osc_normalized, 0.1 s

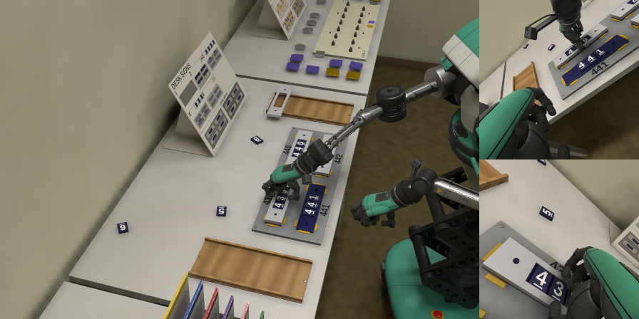R 676 127 803, 0 -1 -100, 97 -24 0, 24, tips 16 20 107, 17 74 108, 6 43 75, -10 40 66, -21 39 60. L 433 321 891, 0 -1 -100, -97 24 0, 30, tips 16 -16 107, 16 -78 108, 6 -43 74, -10 -40 66, -21 -39 60. Base. Camera 755 1489 2023, 3 -79 -62, -100 -4 0

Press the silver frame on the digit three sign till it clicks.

[0.002, 0.001, -0.025, 0.000, 0.000, 0.000, 0.49, 0.000, 0.000, 0.000, 0.000, 0.000, 0.000, 0.000, 0.000, 0.000, 0.000, 0.000, 0.000, 0.000, 0.000, 0.000, 0.000, 0.000, 0.000, 0.000, 0.000, 0.000, 0.38, 0.000, 0.000, 0.000, 0.000, 0.000, 0.000, 0.000, 0.000, 0.000, 0.000, 0.000, 0.000, 0.000, 0.000, 0.000, 0.000, 0.000, 0.000]
